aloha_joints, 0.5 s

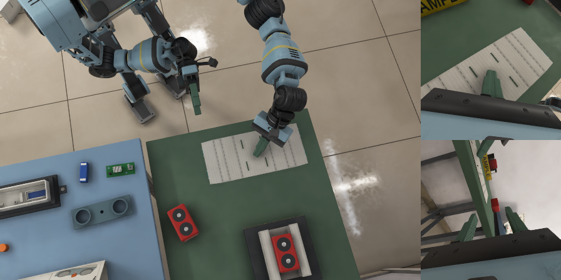R joints 33 -8 -51 107 -89 -77 155, 475 -49 21, 90 -43 0, 1 1 100, 62. L joints 103 9 -58 49 -96 67 -46, 707 6 17, 19 -62 -76, -96 -28 -1, 0. Torso joints 321. Camera 885 -314 1227, -24 18 -95, 62 78 0
[1.796, 0.153, -1.013, 0.854, -1.681, 1.167, -0.797, 0.00, 0.581, -0.134, -0.896, 1.870, -1.549, -1.339, 2.711, 0.56, 0.321]

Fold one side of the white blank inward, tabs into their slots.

[1.725, 0.283, -1.030, 1.116, -1.709, 1.166, -0.667, 0.00, 0.582, -0.135, -0.895, 1.869, -1.548, -1.339, 2.710, 0.56, 0.320]
